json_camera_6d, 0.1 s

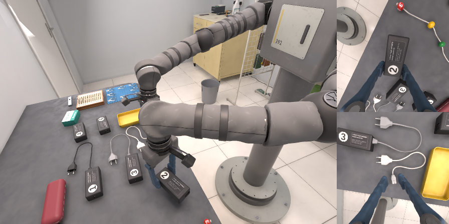R -84 70 744, -4 84 54, -63 -44 64, 32. L -15 209 555, 5 78 62, -73 45 -51, 49. Camera 562, -7 -79 -61
{"right": {"position": [-0.084, 0.070, 0.744], "rotation": [-0.779, 0.315, -0.543, -0.626, -0.443, 0.641], "gripper": 0.032}, "left": {"position": [-0.015, 0.209, 0.555], "rotation": [0.679, 0.427, -0.598, -0.733, 0.451, -0.510], "gripper": 0.049}}

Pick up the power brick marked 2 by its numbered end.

{"right": {"position": [-0.084, 0.070, 0.744], "rotation": [-0.778, 0.315, -0.543, -0.626, -0.443, 0.641], "gripper": 0.032}, "left": {"position": [0.000, 0.196, 0.575], "rotation": [0.298, 0.588, -0.752, -0.952, 0.242, -0.189], "gripper": 0.039}}
